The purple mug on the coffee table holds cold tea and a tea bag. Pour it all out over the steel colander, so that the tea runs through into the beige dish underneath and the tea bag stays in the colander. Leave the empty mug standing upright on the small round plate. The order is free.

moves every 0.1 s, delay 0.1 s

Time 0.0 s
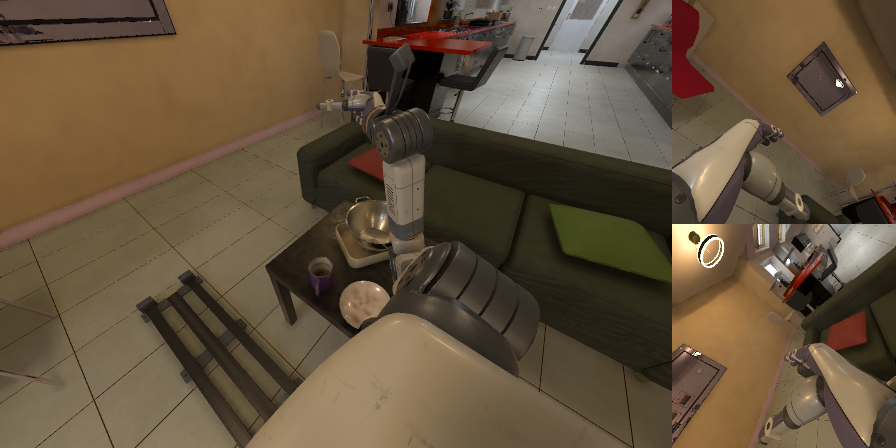C544 R499537387417505556556506583096t515488623i521606624m504606625r487607622l472604602e544615332 L396500296525511596597490476096t515512623i521394624m504394625r487393622l472396602e379564212

hold
B497500502
B490500508
B479500515
B468500523
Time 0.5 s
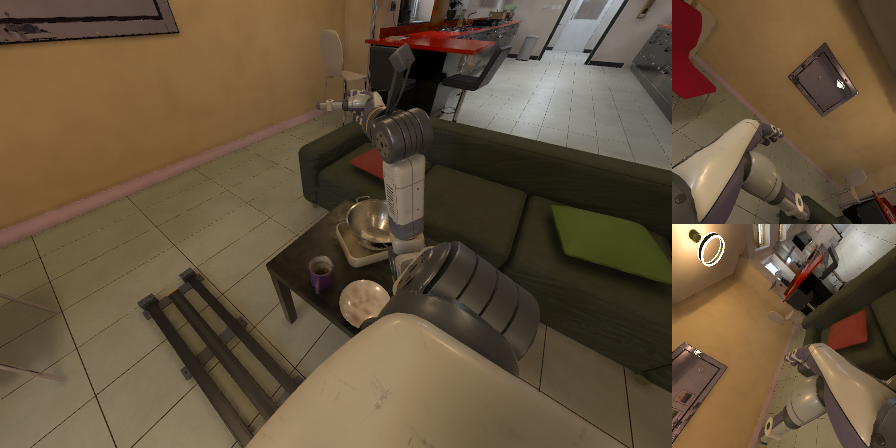C544 R500538386417505555556506583096t515488623i521606624m504606625r487607622l472604602e545616332 L397501295525511596597490476096t515512623i521394624m504394625r487393622l472396602e381564213

B458501530
B450502535
B444504540
B439506544
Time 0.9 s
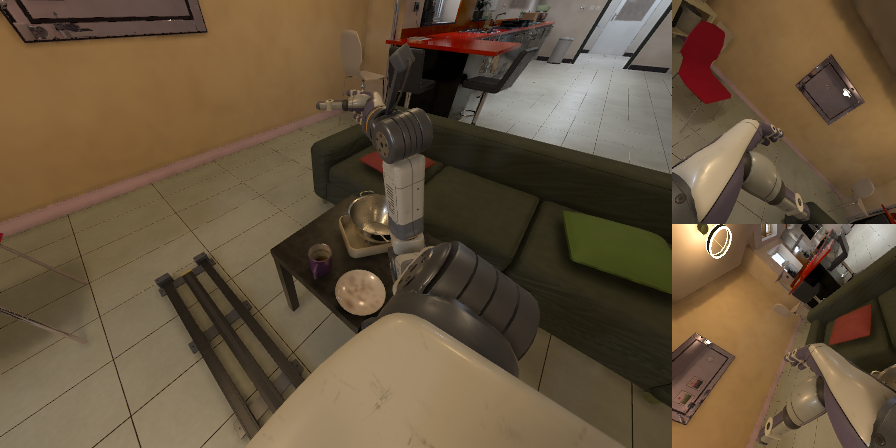C544 R498540382416505553554506584096t515488623i521606624m504606625r487607622l472604602e544618329 L397503289522511597597490479096t515512623i521394624m504394625r487393622l472396602e383567205

B435508547
B432510548
B433513548
B437515546
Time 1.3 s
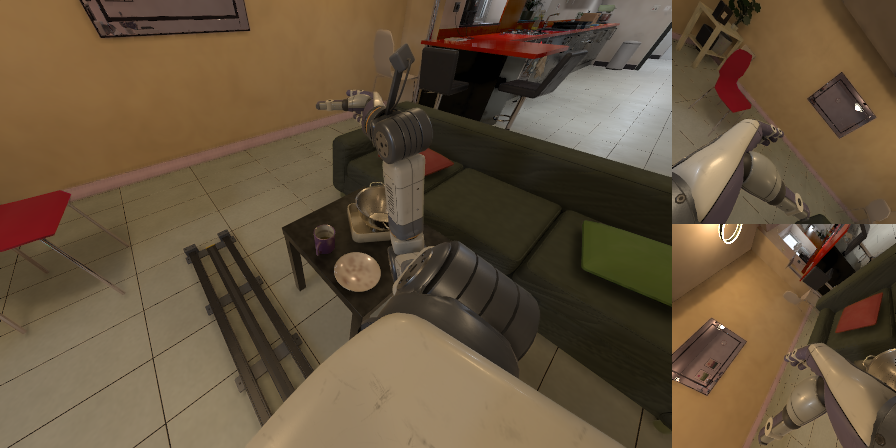C544 R501537386416504554554506584096t515488623i521606624m504606625r487607622l472604602e547615335 L400500292523511597597490478096t515512623i521394624m504394625r487393622l472396602e383564214

B441516544
B448517539
B454516535
B462514529
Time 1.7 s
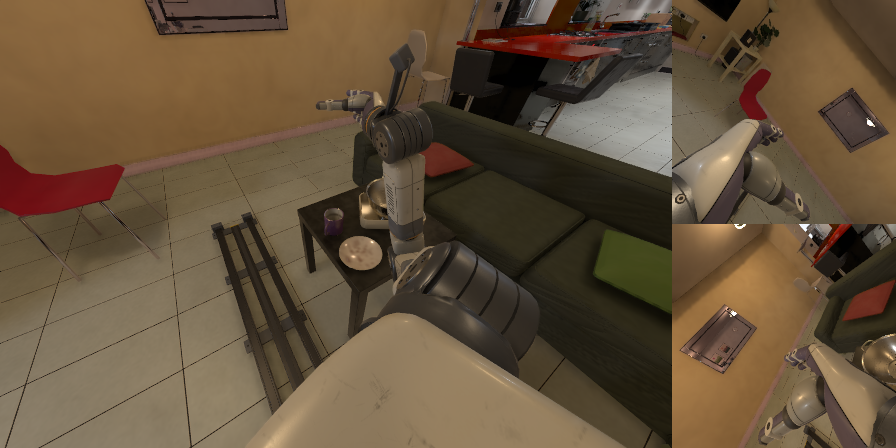C544 R500538387415504553553506584096t515488623i521606624m504606625r487607622l472604602e546615336 L400500294522511597597490479096t515512623i521394624m504394625r487393622l472396602e384564214

B472512522
B482508515
B491503508
hold
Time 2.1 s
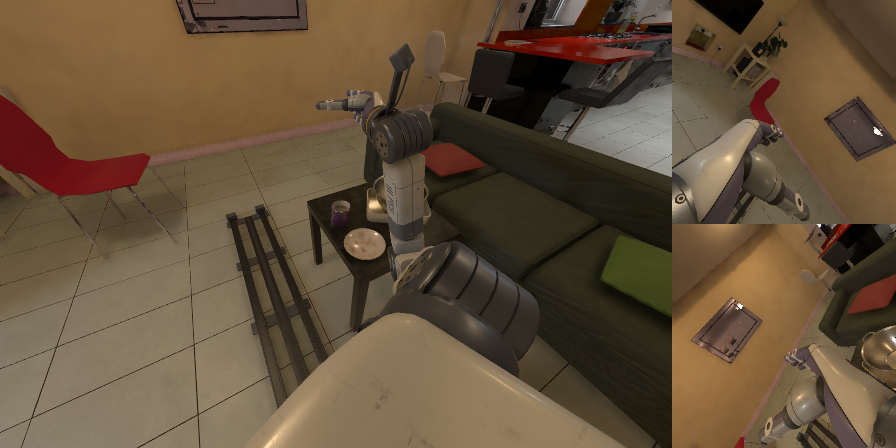C544 R500538387417504555556505583096t515488623i521606624m504606625r487607622l472604602e545616334 L397501296525510596597490477096t515512623i521394624m504394625r487393622l472396602e381565214

hold
hold
hold
hold
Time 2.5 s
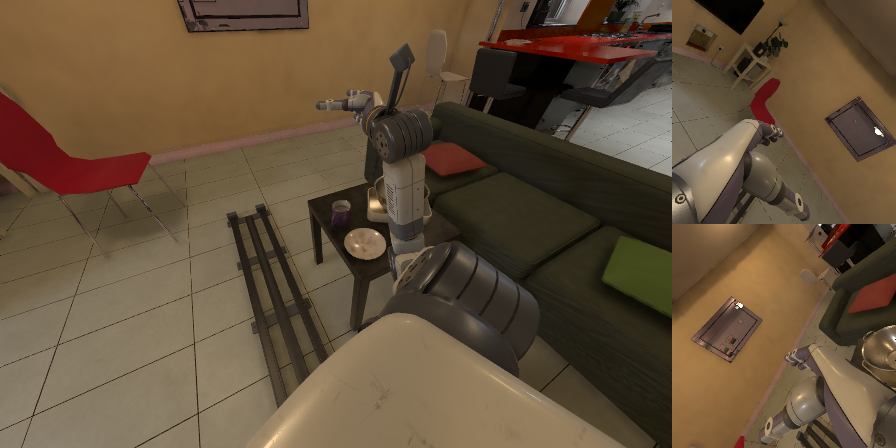C544 R500539387417505556556506583096t515488623i521606624m504606625r487607622l472604602e545616333 L397501297525511596597490476096t515512623i521394624m504394625r487393622l472396602e381565213

hold
hold
R499505501499502500500
R499511502498504499500
R498519504497507498500
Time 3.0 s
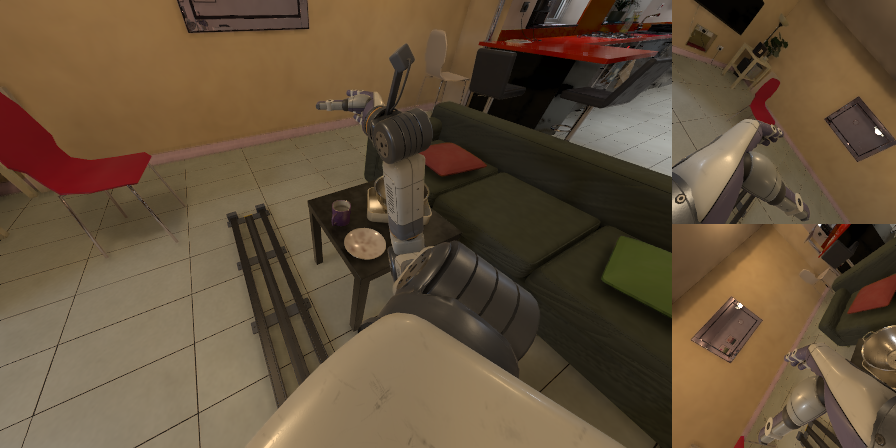C544 R500539387417505556556506582096t515488623i521606624m504606625r487607622l472604602e545617333 L397501297525511596597490476096t515512623i521394624m504394625r487393622l472396602e381565213

R497526505496509497500
R495535506494512497500e499513484
R494541507493514497500e498514482
R493547508492516496500e496515481
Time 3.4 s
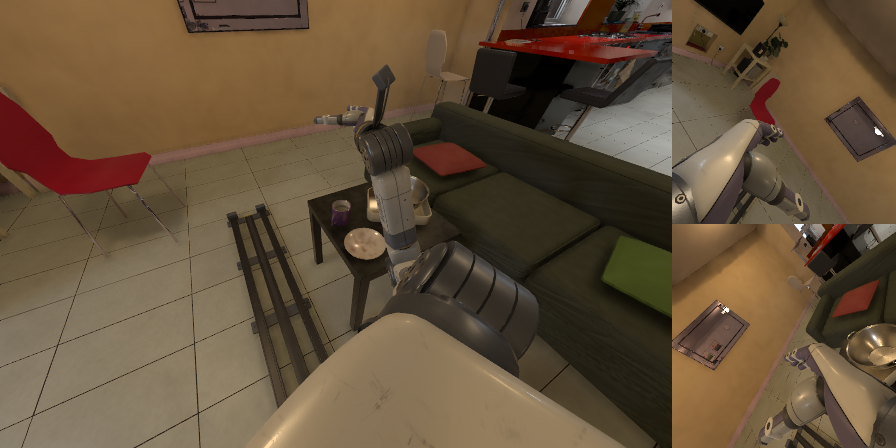C544 R499549390425511565566508575096t515488623i521606624m504606625r487607622l472604602e545621328 L397501297525511596597490476096t515512623i521394624m504394625r487393622l472396602e381565213

R492550509492517496500e493515481
R492551509492518496500e490513482
R492551509492518495500e487512484
R492551509492518495500e485510486
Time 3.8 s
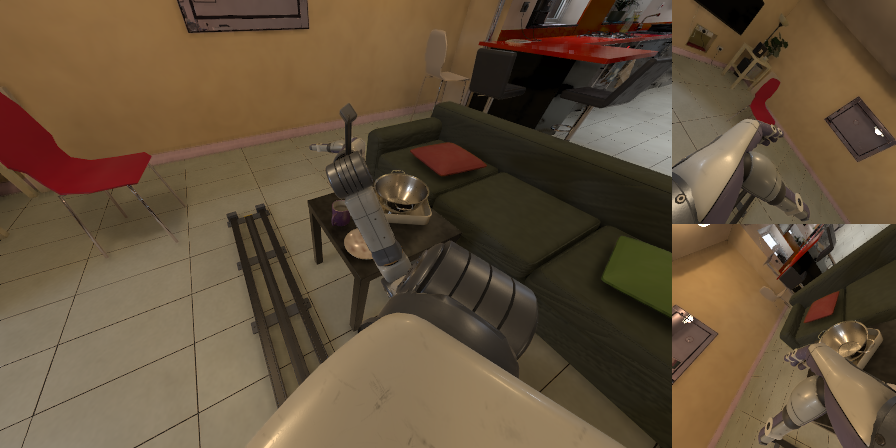C544 R497569394443522579582512556096t515488623i521606624m504606625r487607622l472604602e542627320 L397501297525511596597490476096t515512623i521394624m504394625r487393622l472396602e381565213

R491551509492518496500e483509488
R492551510491518496500e480507491
R492550511491517496500e478505493
R493550512491517495500e477503495
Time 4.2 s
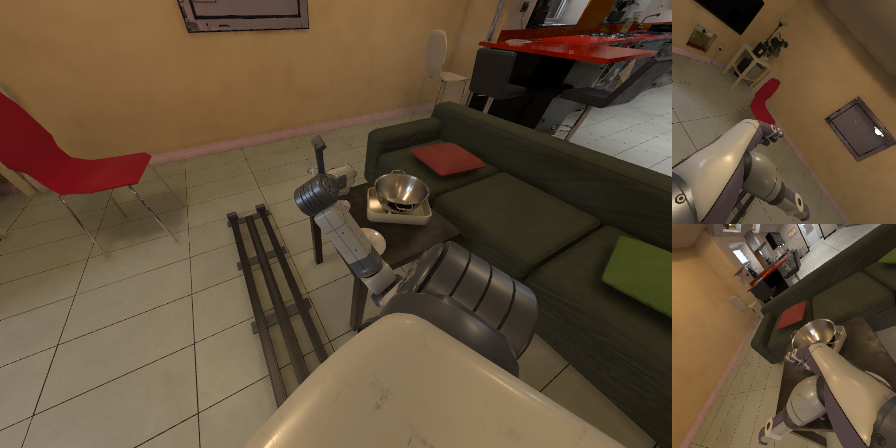C544 R495590398465534587594511533096t515488623i521606624m504606625r487607622l472604602e536630315 L397501297525511596597490476096t515512623i521394624m504394625r487393622l472396602e381565213

R495549513492518495500e469504491
R496547513492518496500e463503490
R496546514491518496500e460500492
R498541514492516496500e466496499
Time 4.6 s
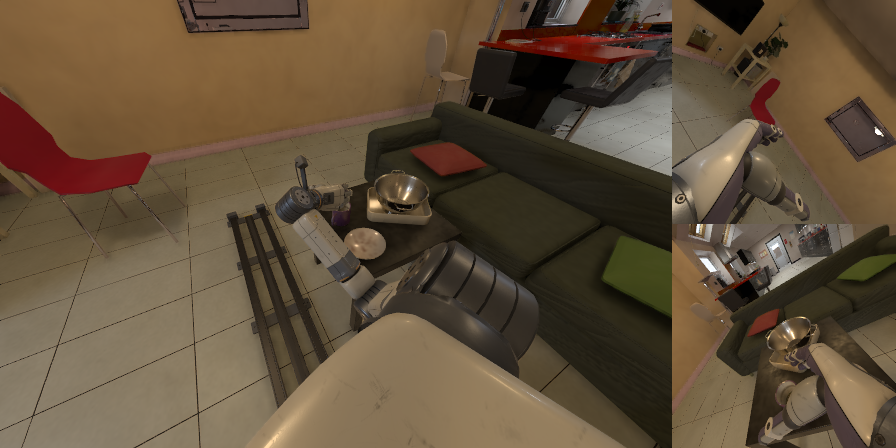C544 R494610403490546588599508508096t515488623i521606624m504606625r487607622l472604602e524632312 L397501297525511596597490476096t515512623i521394624m504394625r487393622l472396602e381565213

R500537514493515496500e473493505
R501530513494513497500
R502524511495510498500
R502516508496507499500
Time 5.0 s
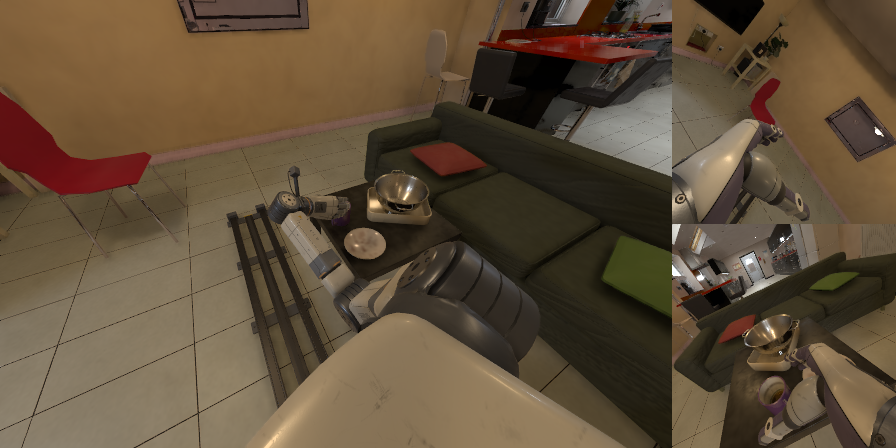C544 R494626408511554583599502486096t515488623i521606624m504606625r487607622l472604602e512629313 L397501297525511596597490476096t515512623i521394624m504394625r487393622l472396602e381565213

R502510505497504499500
R500504503
hold
hold
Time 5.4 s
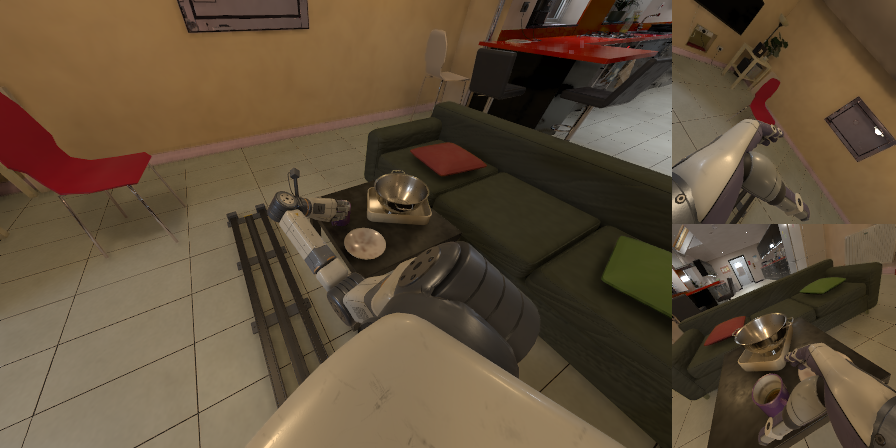C544 R495631410517557580598500479096t515488623i521606624m504606625r487607622l472604602e509628315 L397501297525511596597490476096t515512623i521394624m504394625r487393622l472396602e381565213

hold
R503507504500501500500
R506515509
R510525515500502500500
R512532518500502500500
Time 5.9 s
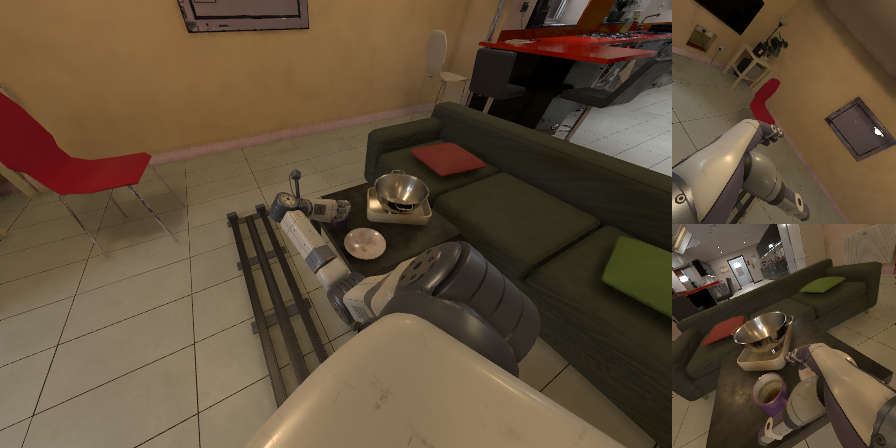C544 R496633412518557580598500478096t515488623i521606624m504606625r487607622l472604602e509627316 L397501297525511596597490476096t515512623i521394624m504394625r487393622l472396602e381565213

R514534520
R513532520t500505501i500495501m500495500r500495500l500497502
R512526518
R509520516t500504501m500495500r500496500l500497502
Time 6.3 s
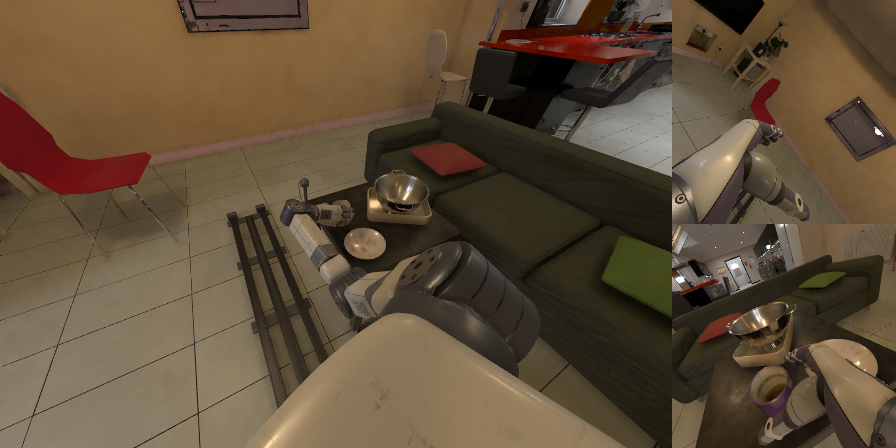C544 R501646420519557580597500477096t515489623i521604625m504605625r487605622l472604603e510626319 L397501297525511596597490476096t515512623i521394624m504394625r487393622l472396602e381565213

R506513513m500498500
R505509510r500499500
R503505505
R501502502
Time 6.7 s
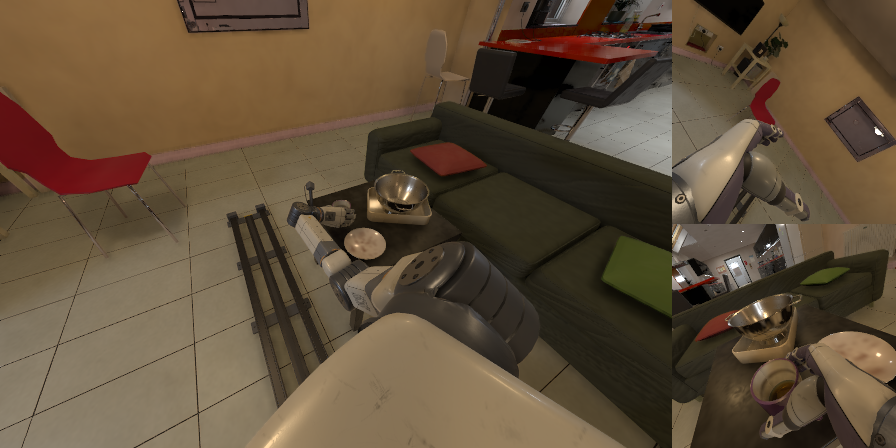C544 R504652425519557580597500477093t515493624i521601625m504601625r488601622l472601604e510624322 L397501297525511596597490476096t515512623i521394624m504394625r487393622l472396602e381565213

hold
R500500500
hold
Rt500505500i500495500m500495500r500495500l500496502
hold
Rt500504500i500495500m500495500r500495500
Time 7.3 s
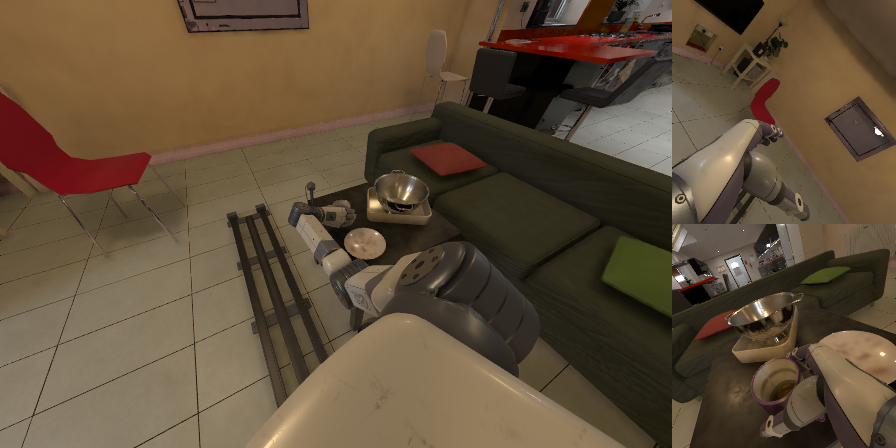C544 R504653426519557580597500477087t515496625i521597625m504598625r488598622l472599605e510623323 L397501297525511596597490476096t515512623i521394624m504394625r487393622l472396602e381565213

Rt500504500i500495500m500495500r500495500l500496502
Rt500504500i500495500m500495500r500495500
Rt500504500i500499500m500495500r500495500l501496502
Rt500504500i500502500m500495500r500495500l501496502
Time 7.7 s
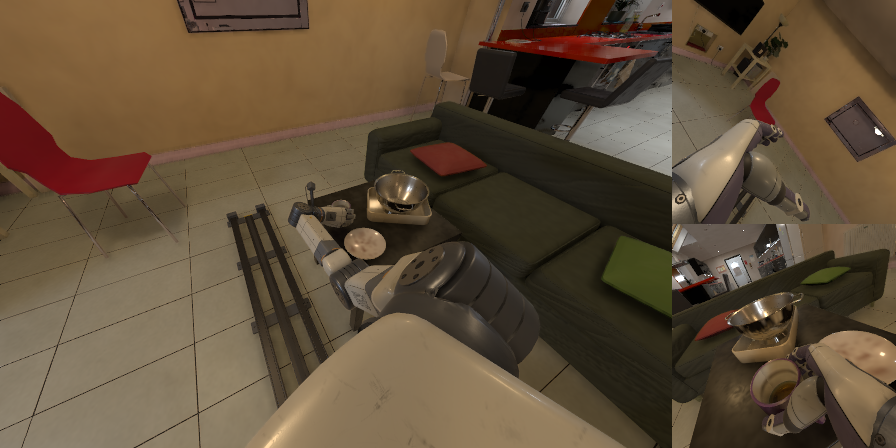C544 R504653426519557580597500477076t515501625i521592625m504592625r488592622l472594607e510623323 L397501297525511596597490476096t515512623i521394624m504394625r487393622l472396602e381565213

Rt500499500i500499500m500499500r500495500l500495502
Rt500513501i500491501m500497500l500496501
Rt501528498i500484500m500493499
Rt502538495i500480499m500490499
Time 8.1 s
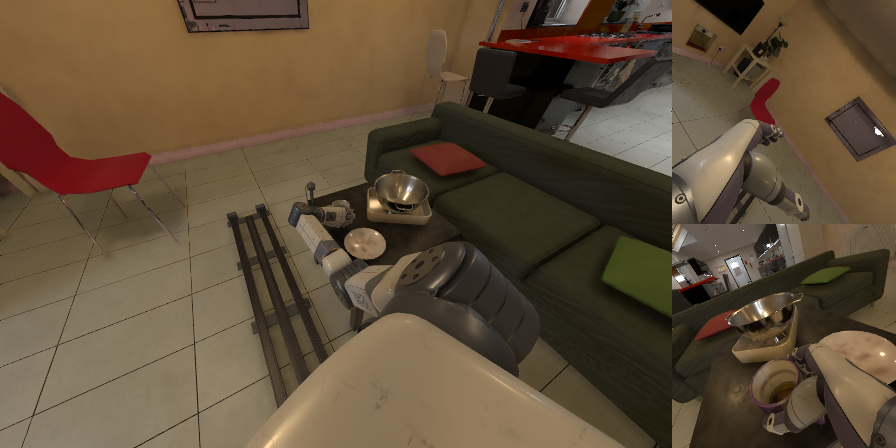C544 R504653426519557580597500477071t515504625i521590626m504591625r488587622l473588609e510623323 L397501297525511596597490476096t515512623i521394624m504394625r487393622l472396602e381565213

Rm500489499r500499500
R500495500t502536495i499479499m500487499r500494500l500498500
R500486500
R502474500
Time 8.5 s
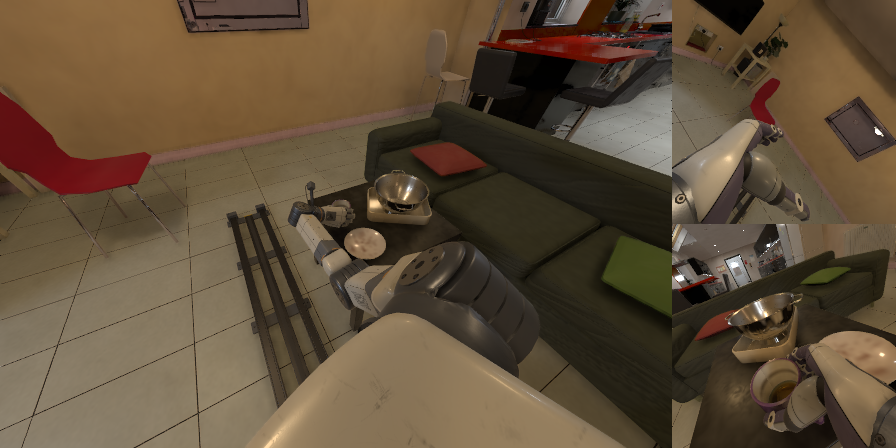C544 R504652426519558579597500477070t515505625i521590625m503590625r487586622l473587609e510623323 L397501297525511596597490476096t515512623i521394624m504394625r487393622l472396602e381565213

R505462500
R512453501e512500504
R520450501501499500500e518500505
R530454502500498500500e524502504
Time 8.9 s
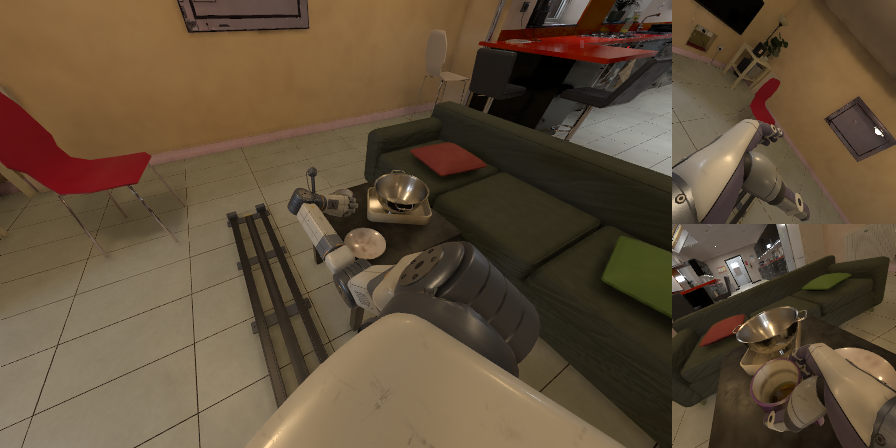C544 R507637426519558580597500477070t515505625i521590625m503590625r487585622l473586609e513624323 L397501297525511596597490476096t515512623i521394624m504394625r487393622l472396602e381565213

R537459502500497500500
R543464503499497499500
R547469503497497496500
R550474503494498493500
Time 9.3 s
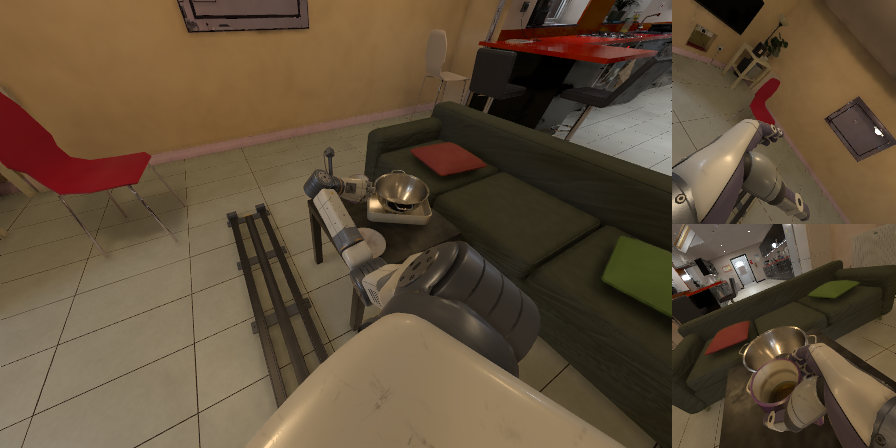C544 R522621427516558580598499481070t515505625i521590625m503590625r487585622l473586609e523624325 L397501297525511596597490476096t515512623i521394624m504394625r487393622l472396602e381565213

R551478503492498491500
R553481504490499490500t501536494m501488499e535491509
R553484504489499490500e536490508
R554487504490499489500e536490506
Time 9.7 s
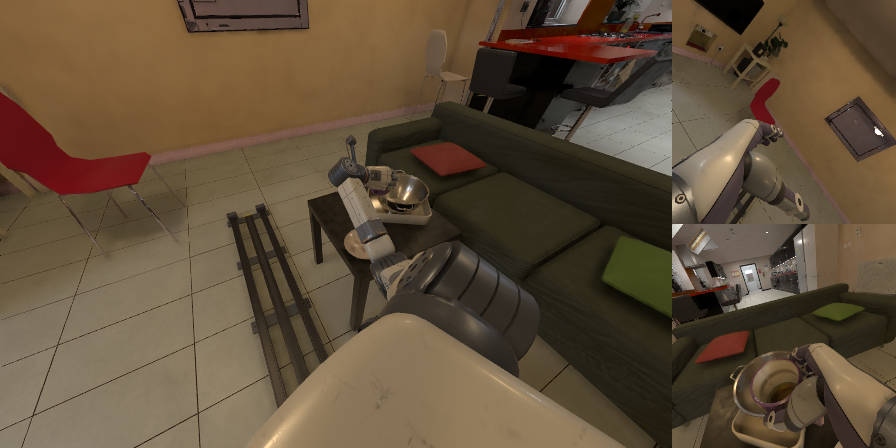C544 R546612428523566571597483485070t515505625i521590625m503590625r487585622l473586609e539621329 L397501297525511596597490476096t515512623i521394624m504394625r487393622l472396602e381565213

R554491504491499490500e534491502
R555494504492499491500e533491500
R555496503493499493500e531492498
R550499503495499494500e528493496
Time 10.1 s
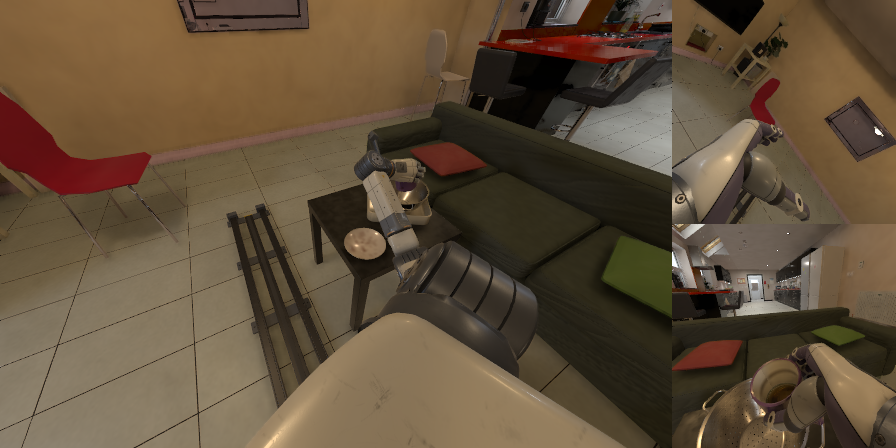C544 R565610430529570565595471489070t515505625i521590625m504590625r487585622l473586609e550618329 L397501297525511596597490476096t515512623i521394624m504394625r487393622l472396602e381565213

R544501502497500496500
R534503502498500498500
R523502501
R513501500
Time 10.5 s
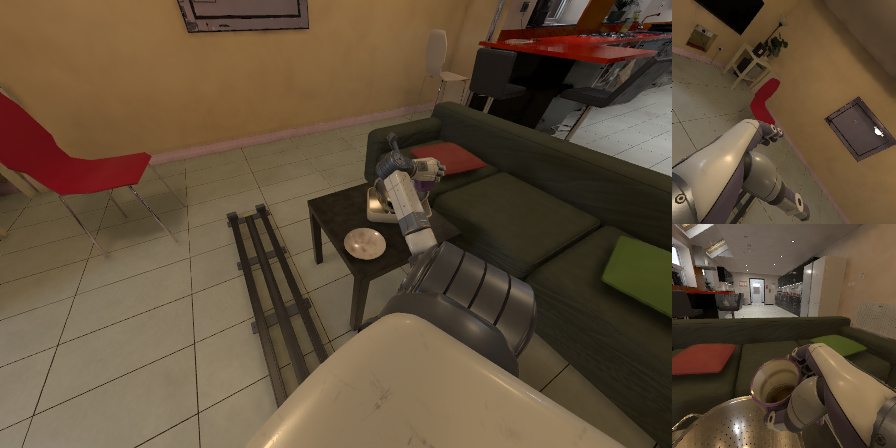C544 R582611431532572562594466491070t515505625i521589625m504590625r487585622l473586609e559616327 L397501297525511596597490476096t515512623i521394624m504394625r487393622l472396602e381565213

hold
Rt500536495m501488499
hold
hold
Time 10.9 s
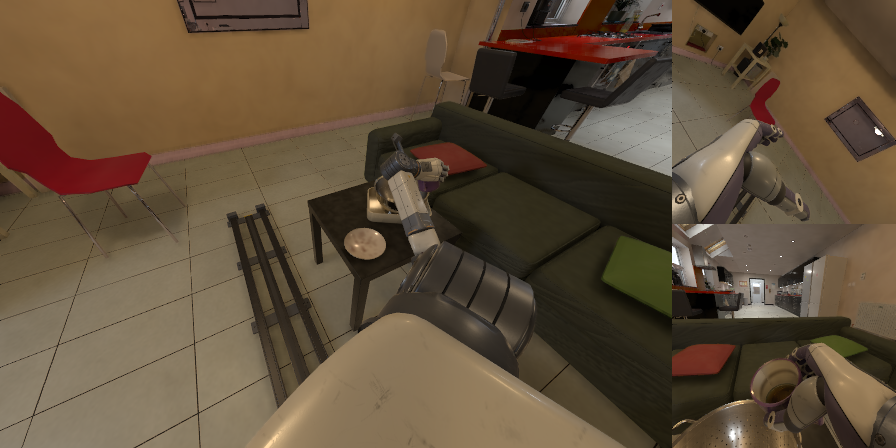C544 R584611431532572562594466491070t515505625i521589625m504590625r487585622l473586609e560616327 L397501297525511596597490476096t515512623i521394624m504394625r487393622l472396602e381565213

R500500501498500497500
R500501501496499495500
R500503502493498492500
R500504503491497491500
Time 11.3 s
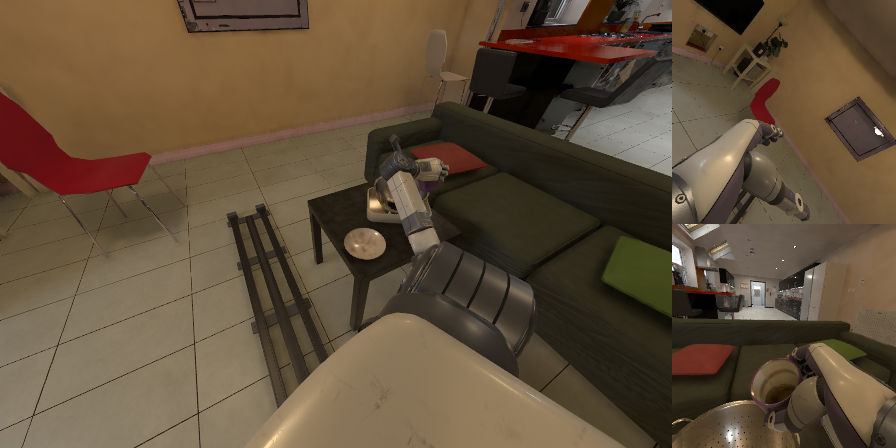C544 R584612431535573559592462493070t515505625i521589625m504590625r487585622l473586609e560616327 L397501297525511596597490476096t515512623i521394624m504394625r487393622l472396602e381565213

R500504505489496488500
R500504505488496487500
R499505505487496486500e508490506
R499504506487496485500
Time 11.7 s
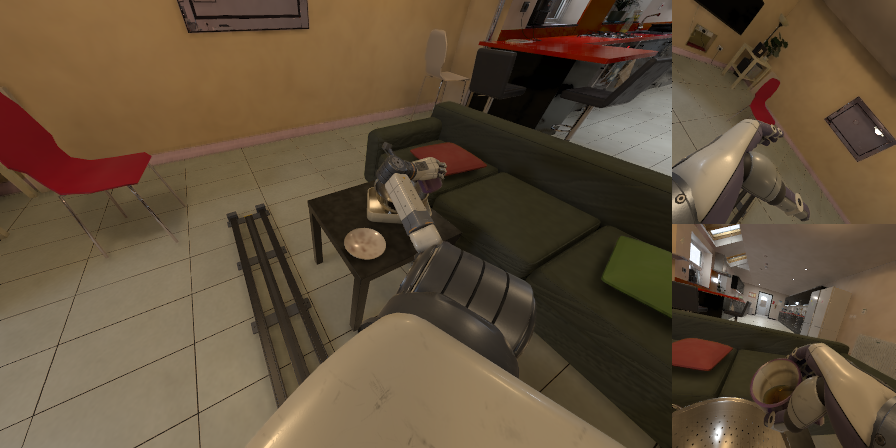C544 R584614432544575550585447505070t515505625i521589626m504590625r487585622l473586609e562614329 L397501297525511596597490476096t515512623i521394624m504394625r487393622l472396602e381565213

R498504506487496486500
R498504506488496486500
R497504506489496487500
R497503505490497488500
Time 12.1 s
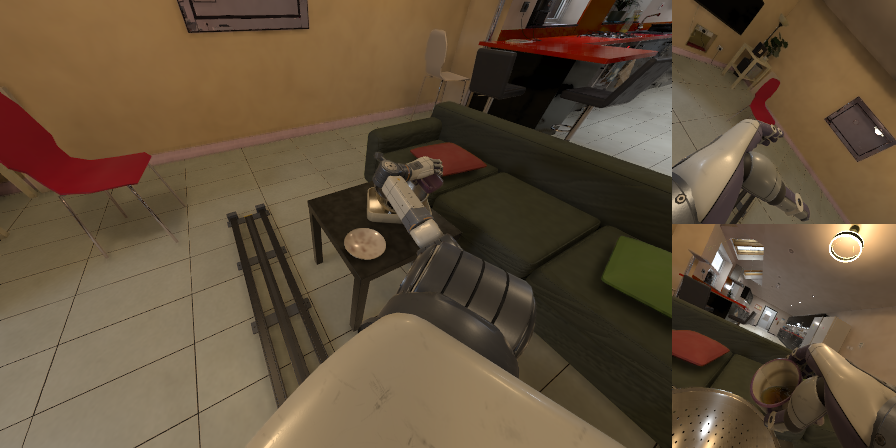C544 R584616434556572540572433520070t515505625i521589626m504590625r487585622l473586609e564610331 L397501297525511596597490476096t515512623i521394624m504394625r487393622l472396602e381565213

R497502505491497488500
R497503504492496489500
R497503505492496489500
R497502504492496488500
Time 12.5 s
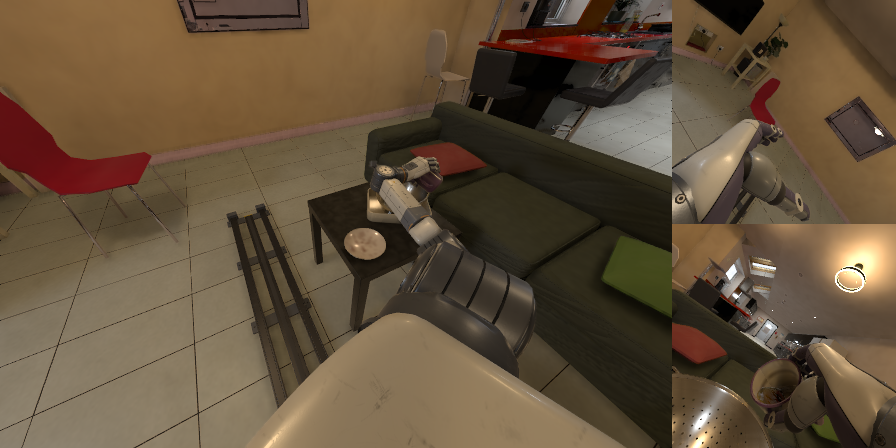C544 R584617436566567534559426531070t515505625i521589626m504590625r487585622l473586609e565608333 L397501297525511596597490476096t515512623i521394624m504394625r487393622l472396602e381565213

R496502505493496488500
R495502504494495488500
R495502504494496488500
R496501504494496488500
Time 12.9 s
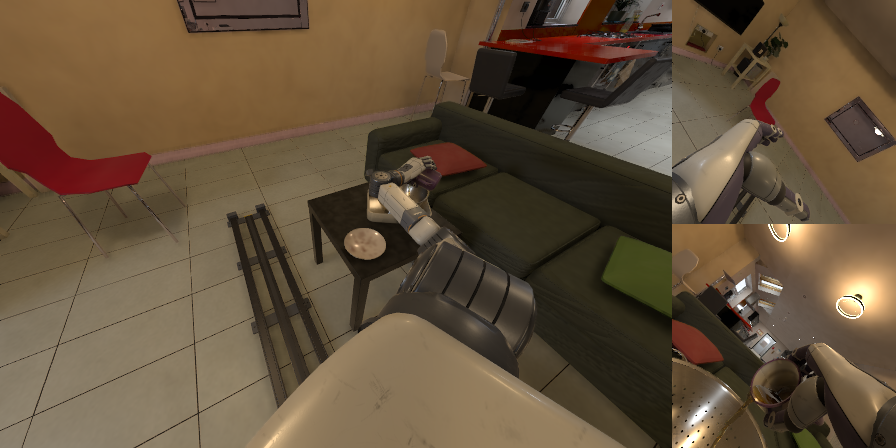C544 R582618438575558532544421542070t515505625i521589626m504590625r487585622l473586609e565607334 L397501297525511596597490476096t515512623i521394624m504394625r487393622l472396602e381565213

R495501505494496488500
R495501504494496488500
R494500503494496487500
R494499503494495487500
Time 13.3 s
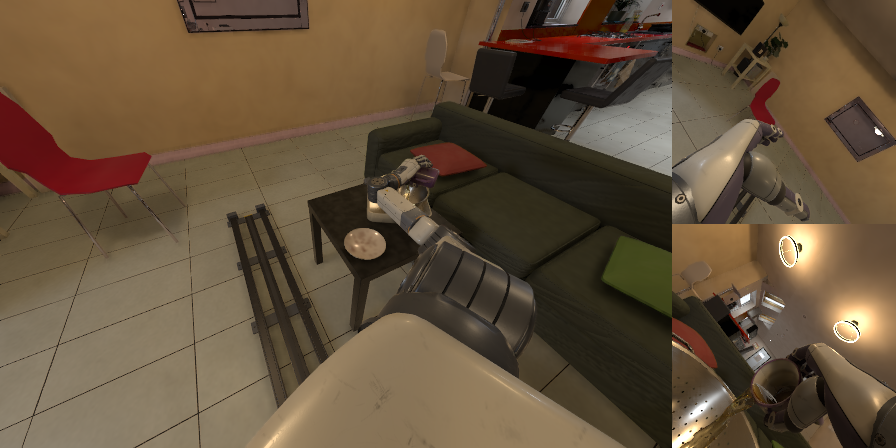C544 R581618440582548532528418550070t515505625i521589626m504590625r487585622l473586609e565606335 L397501297525511596597490476096t515512623i521394624m504394625r487393622l472396602e381565213

R493497502494495487500e507494501
R493496500494495486500
R492495499494495485500
R491496499494495483500
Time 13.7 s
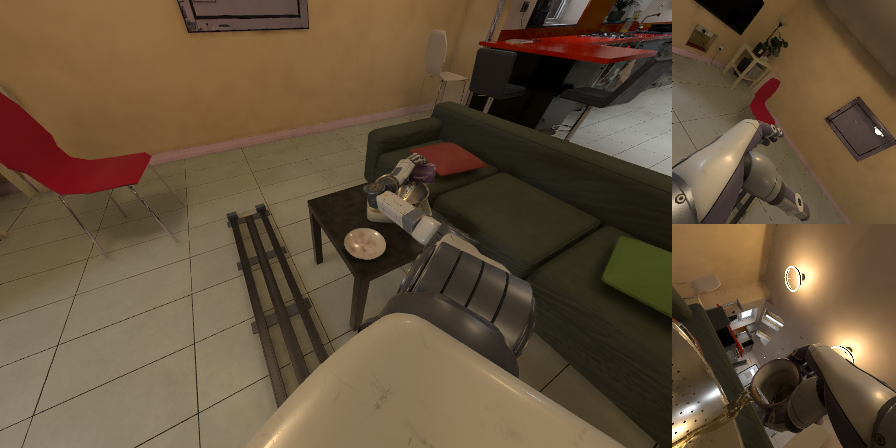C544 R578617440588534534509419559070t515505625i521589626m504590625r487585622l473586609e568604335 L397501297525511596597490476096t515512623i521394624m504394625r487393622l472396602e381565213

R491494500495494482500
R490494499494494482500
R490493498494494482500
R491492498495494482500
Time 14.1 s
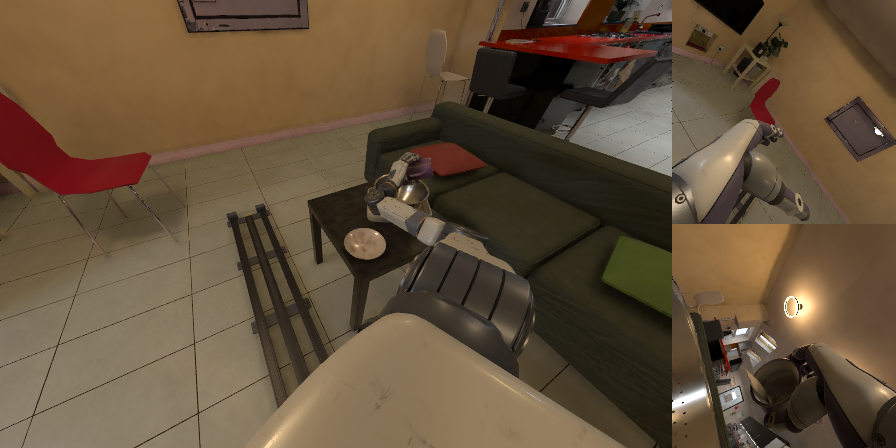C544 R574614440591515539485425565070t515505625i521589626m504590625r487585622l473586609e571602334 L397501297525511596597490476096t515512623i521394624m504394625r487393622l472396602e381565213

R491491498496494482500
R491491498496495482500
R493492498496496484500
R495493498497496487500
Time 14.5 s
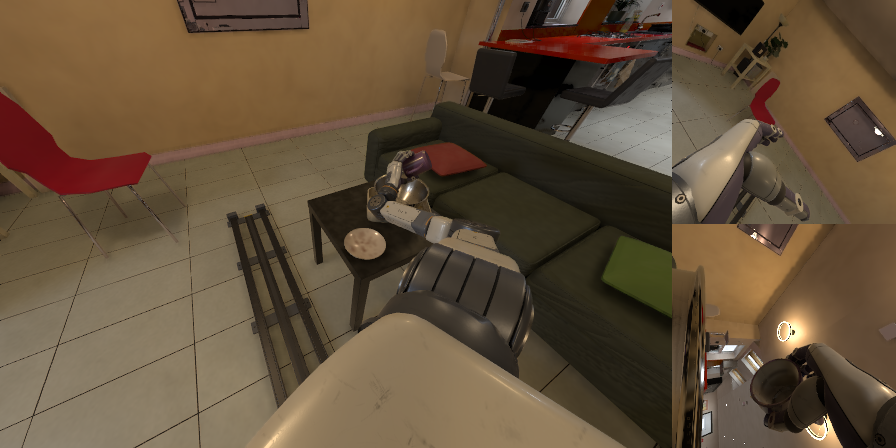C544 R571610440589495545462436567070t515505625i521589626m504590625r487585622l473586609e576598334 L397501297525511596597490476096t515512623i521394624m504394625r487393622l472396602e381565213

R497494498499497491500
R498496498499498495500
hold
R499499500
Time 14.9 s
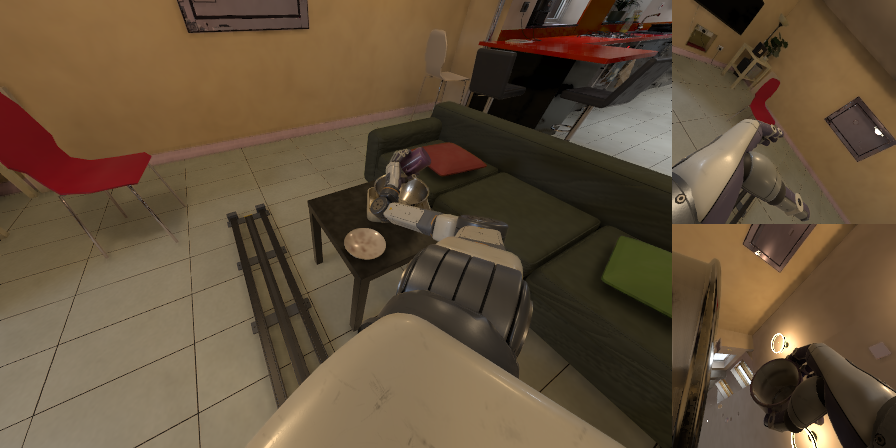C544 R569608439586487549453442567070t515505625i521589626m504590625r487585622l473586609e579594334 L397501297525511596597490476096t515512623i521394624m504394625r487393622l472396602e381565213

hold
hold
hold
hold
